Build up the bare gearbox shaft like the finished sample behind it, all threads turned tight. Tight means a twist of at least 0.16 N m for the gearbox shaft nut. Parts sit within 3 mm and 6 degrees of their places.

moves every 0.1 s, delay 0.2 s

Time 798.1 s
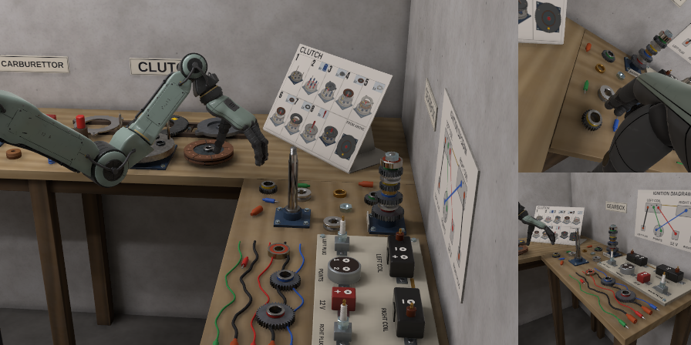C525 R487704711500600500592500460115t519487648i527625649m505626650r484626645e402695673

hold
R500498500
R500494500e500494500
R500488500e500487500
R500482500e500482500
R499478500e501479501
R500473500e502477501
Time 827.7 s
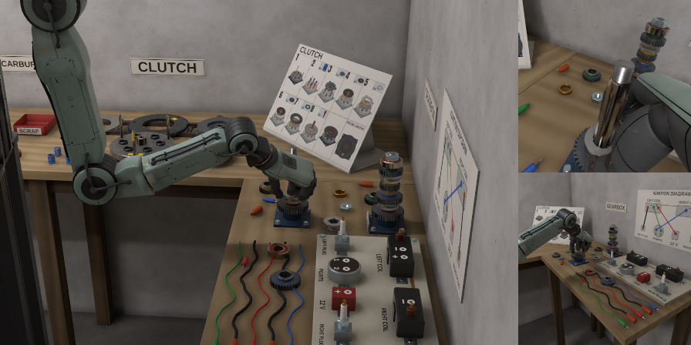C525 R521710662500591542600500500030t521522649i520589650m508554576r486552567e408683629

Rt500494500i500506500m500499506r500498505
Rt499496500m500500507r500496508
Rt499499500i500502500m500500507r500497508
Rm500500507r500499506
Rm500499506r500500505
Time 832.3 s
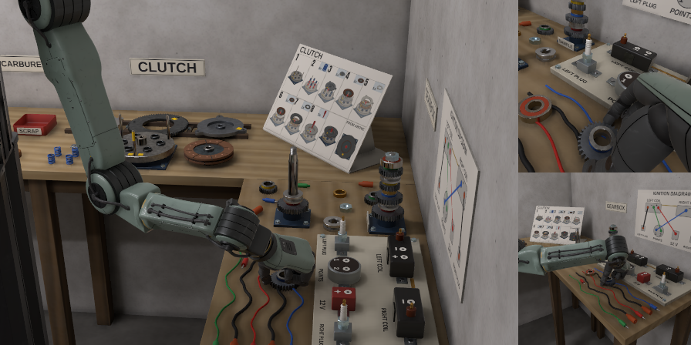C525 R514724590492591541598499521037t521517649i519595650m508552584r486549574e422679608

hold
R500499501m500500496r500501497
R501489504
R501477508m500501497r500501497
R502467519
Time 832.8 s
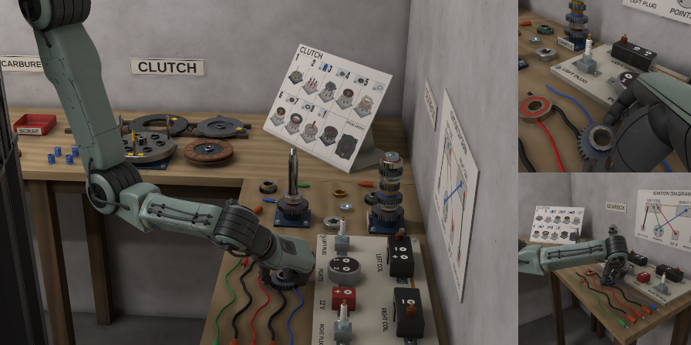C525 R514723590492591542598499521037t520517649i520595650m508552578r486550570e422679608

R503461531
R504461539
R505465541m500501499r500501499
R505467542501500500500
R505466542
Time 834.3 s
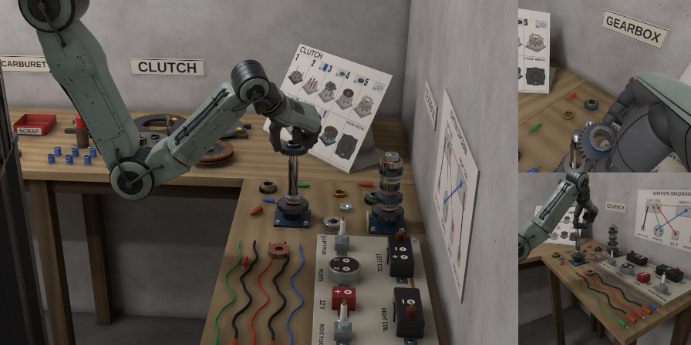C525 R521670656493591541598499520038t520517649i520595650m508554575r486552567e432678626

R500507509
hold
R500499499500500500500
hold
R500500500
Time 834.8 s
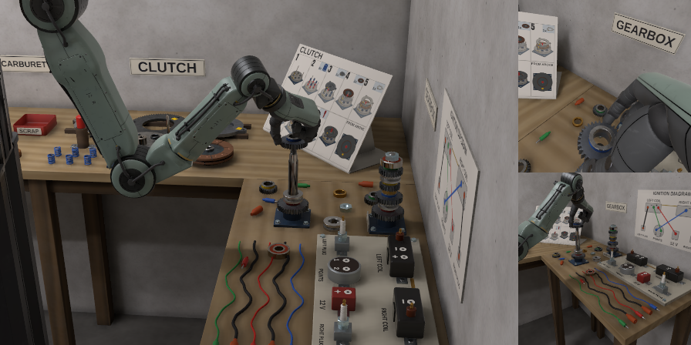C525 R521673662493591542598498520038t521517649i520595650m508554575r486552567e430678628

R500505500
R499510499
R499513499
R500513500
R500514500
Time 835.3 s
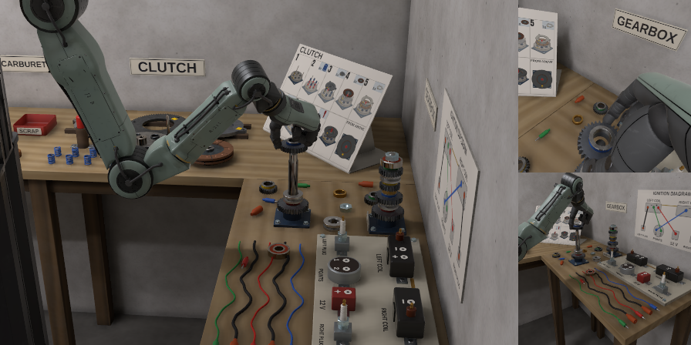C525 R521677662493591542598498520038t521517649i520595650m508554575r486552567e428679628

R500514500
R499519499
R499525499
R500532500
R500538500
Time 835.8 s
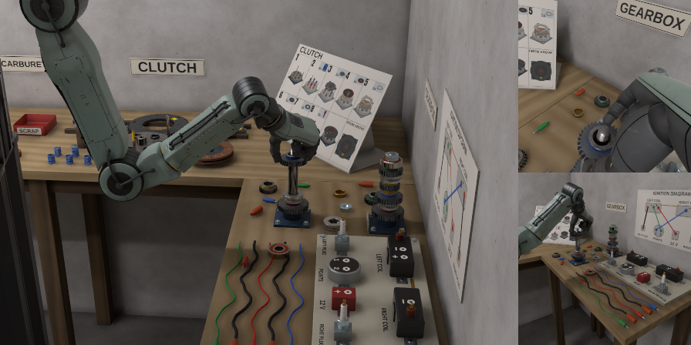C525 R521687662493591542598499520038t521517649i520595650m508554575r486552567e422681628

R500535500
R500528500
R500518500
R500512500t501523497i502478497
Rt500508499i501492499
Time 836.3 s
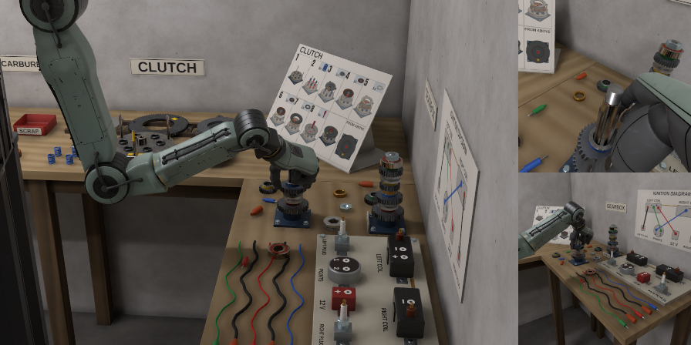C525 R521704662493591542598499520038t521517649i520595650m508554575r486552567e415682628

R500501500t500499500i501500500
R500501500i501500500
Rt500499500i500501500
hold
Rt500498500i500503500
Rt499493500i500506500m500499504r500499504
Rt499494500i500506500m500499507r500499506
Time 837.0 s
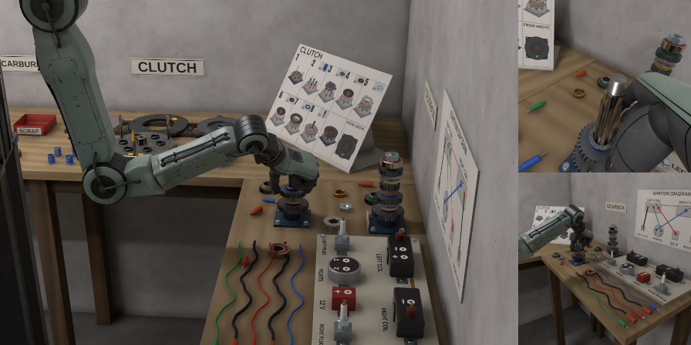C525 R521706662493591542598498520043t521514649i520598650m508554575r486552567e414683628

Rt499497500i500502500m500500507r500499506
Rt499500500m500500507r500499506
Rt499501500m500500507r500499506
Rr500498505
Rm500500503r500499503
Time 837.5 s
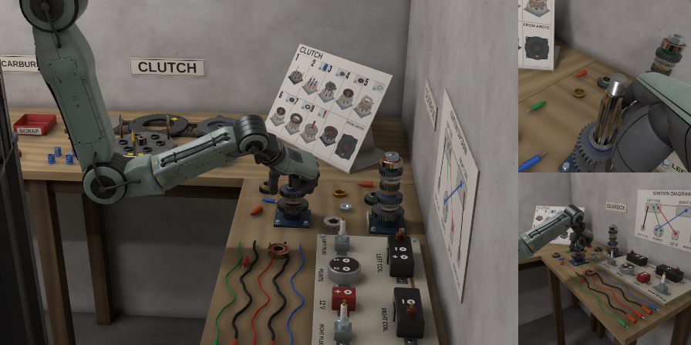C525 R521706662493591542598498520049t520509649i520602650m508553586r486549577e414683628

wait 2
Rt500498500i500504500
Rt500491501i500511501
Rt500483500i500517500
Rt500481498i500517498
Rt500487498i500511498
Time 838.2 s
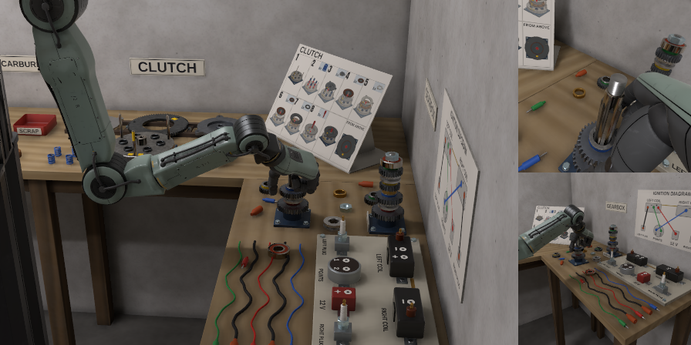C525 R521706662493591542598498520065t519500650i520614651m508553589r486548579e414683628

hold
hold
hold
R501488497
R502475494500502500500t500502501i500498501
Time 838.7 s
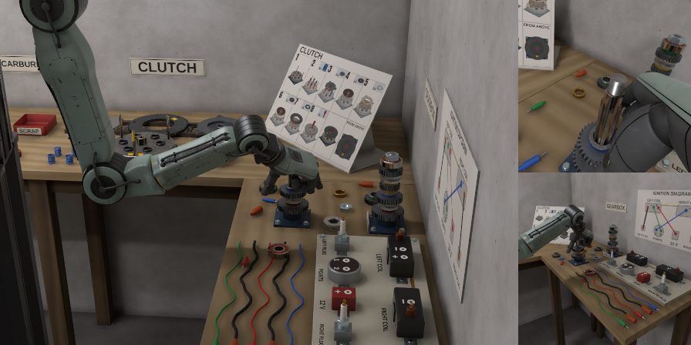C525 R521706662493591542598498520082t519487647i520623649m508553589r486548579e414683628

R503464494500505500500t500505501i500495501
R504459497500506500500t500508501i500491501
R505464501499506500500t500510501i500490500
R505473505499506501500t500510501i500490500
R506479510500507500500i500491500
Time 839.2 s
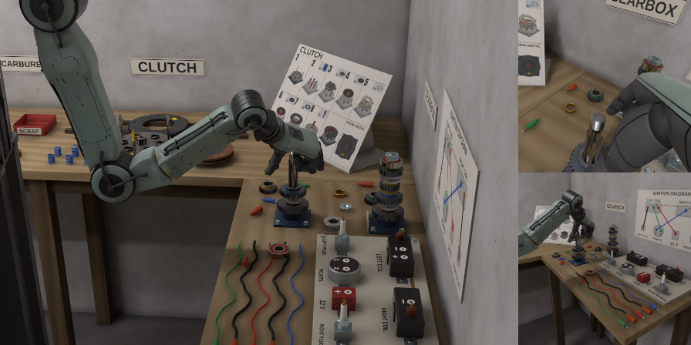C525 R523688660497591542599498511070t519494648i520613650m508553589r486548579e421681628

R507483514499508500500t500504499i500490498
R509490518499507500500t500503498i500490492
R511497521499507499500t500506499i501490487
R511504521499507500500t500508499i502491484
R510507520499506500500t500509495i501497492
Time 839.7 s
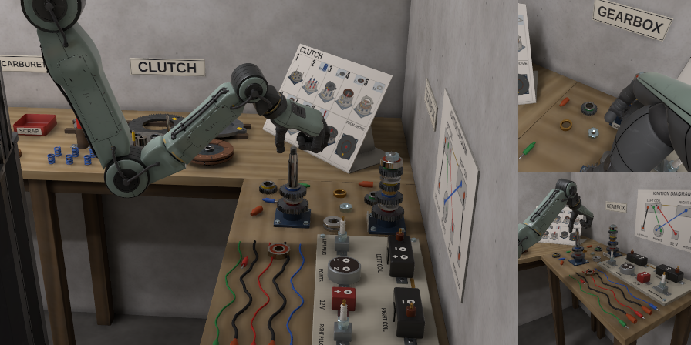C525 R528680668503592540600498497050t520505649i520595642m508553589r486548579e426680632

R511509519499505499500t501510488i501497494
R511511518499504499500t502511482
R510513518499504500500t500504491
R510514517499504500500t501503492
R511515515500504499500t499500501i500498500
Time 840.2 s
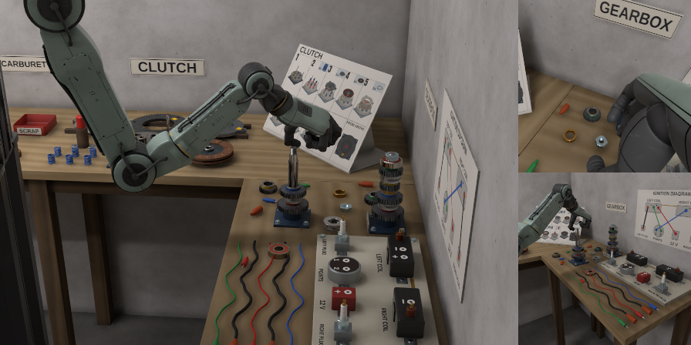C525 R534686679507592538599498487031t521521633i522589630m508553589r486548579e428679637

R512515514500504499500t500504501i501495499m500500498r500500498
R512516513499504500500t501502497i500501500m500500501r500500501
R512517512499504500500t501502496m500500501r500500501
R511518511499504499500
R512517510500504499500
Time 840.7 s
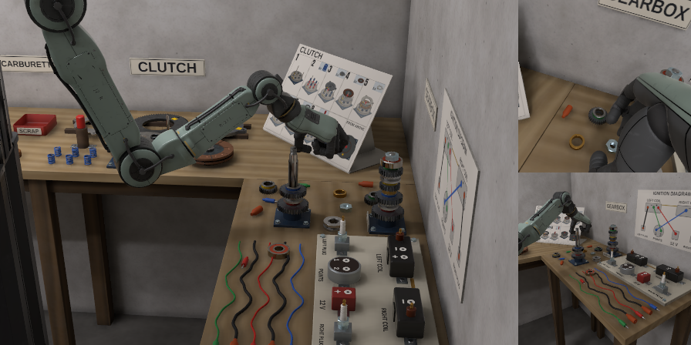C525 R541695686509593536598498480027t522524630i522588630m508553590r486548580e430678640

R512518509500504500500
R512519508499504500500
R511520506499504500500
R511521504500503499500
R511524503500503499500
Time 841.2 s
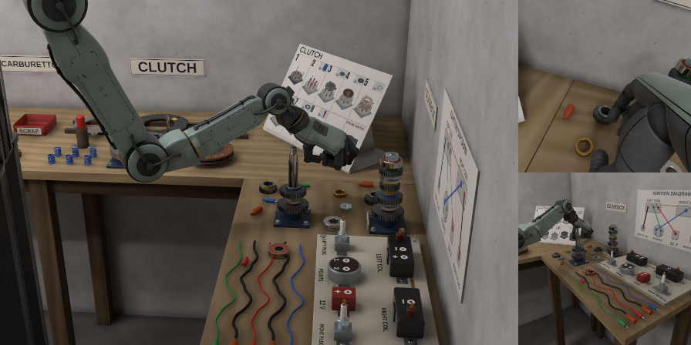C525 R547706691512593534596498473028t522524629i522589630m508553590r486548580e433676644

R510526503500503500500
R509526504500503500500
R507523504
R503514503
hold
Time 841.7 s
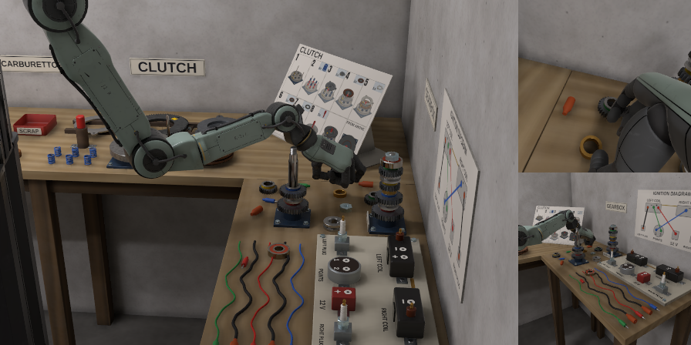C525 R553719693513593533595498468028t522524629i522589630m508553590r486548580e436674645

hold
hold
R501509502
R503517505
R503519506
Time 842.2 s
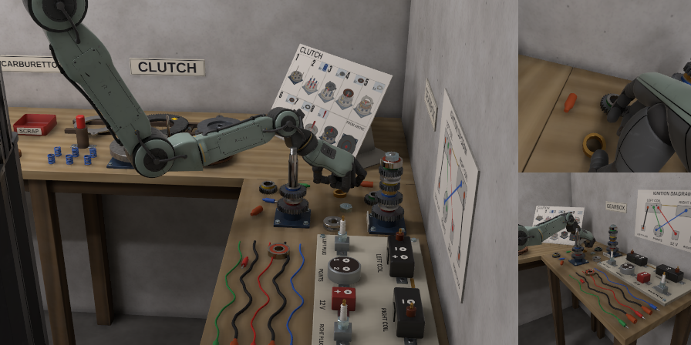C525 R553722694514593533595497468028t522524629i522589630m508553590r486548580e437674646

R503516506
R502509504
hold
hold
hold
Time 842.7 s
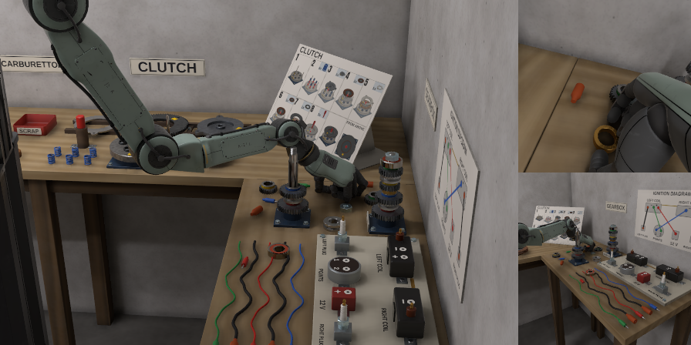C525 R554729696514593533595497468028t522524629i522589630m508553590r486548580e438673647

hold
hold
R500501500
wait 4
Rt500504500i500497500
Rt500505500i500495500
Rt500505500
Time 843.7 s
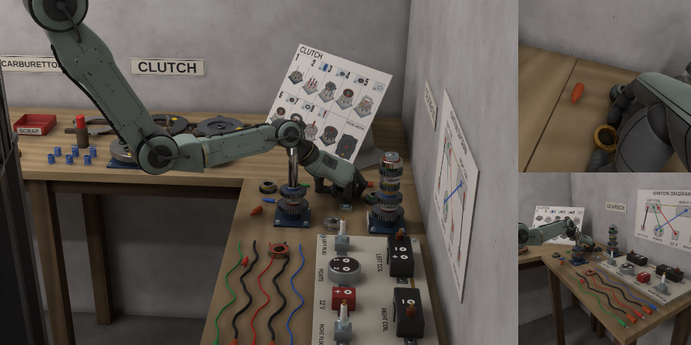C525 R554729696514593533595497468027t522525629i522589630m508553590r486548580e438673647

Ri500495500
Rt500502500i500495500
Rt500502500i500495500
Rt500499500i500499500
Rt500501499i500498499m500500497r500500497
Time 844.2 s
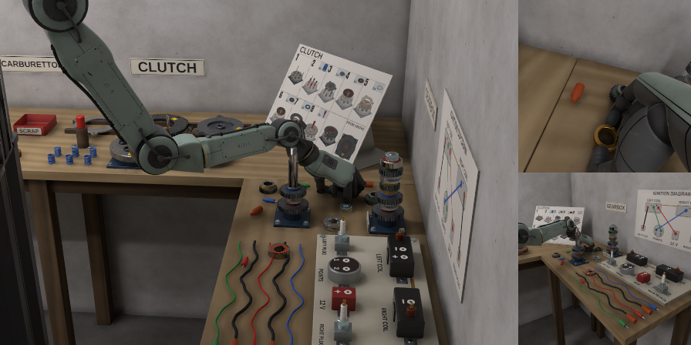C525 R554729696514593533595497468019t522529629i523582631m508553590r486548580e438673647

Rm500499496r500500496
Rt501504499i501496499
Rm500500496r500500497
Rm500500496r500500497
Rt500504499m500500496r500500497
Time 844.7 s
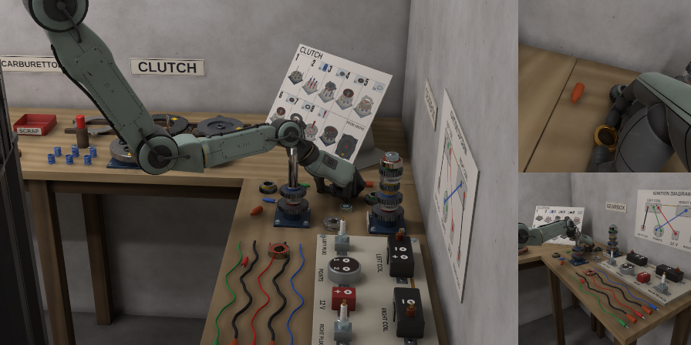C525 R554729696514593533595497468018t522530629i523581630m508552585r486549576e438673647

R500498500i500496499m500500496r500501497
R500495500t500503499r500501497
R499490499m500501497r500501497
R499484498
R496475496
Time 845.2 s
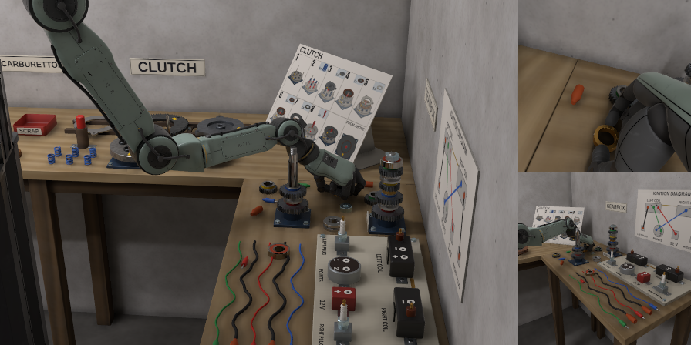C525 R554727696514593533595497468018t522530629i523581631m508553579r486550571e438673647

R492464492500499500500
R486458488500500500500
R480458485500502500500
R476460482499502500500
R475461480499502501500
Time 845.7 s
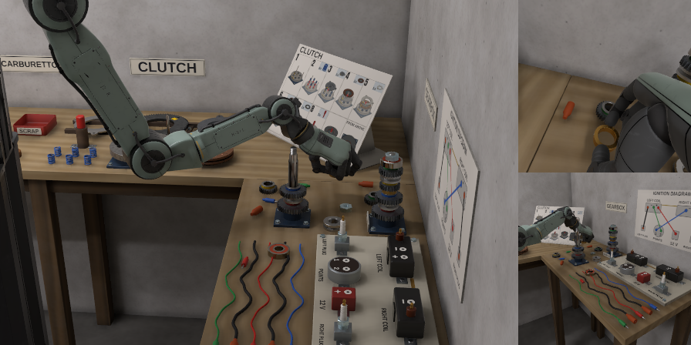C525 R548707691515593533594496467018t522530629i523581631m508553578r486550570e433676644

R477462477500502501500
R479463474
R480465471500498501500
R481466468500496501500
R478470468
